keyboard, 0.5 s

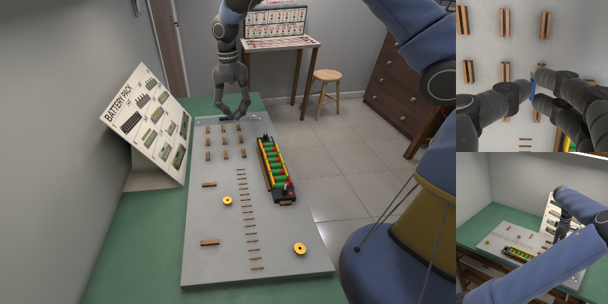R 1 382 670, 5 100 -4, 100 -5 7, 0, tips 0 -11 176, 15 11 178, -15 11 178. Base. Camera 1332, -3 64 77, 100 5 0

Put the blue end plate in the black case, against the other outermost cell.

> d101 s51 k2
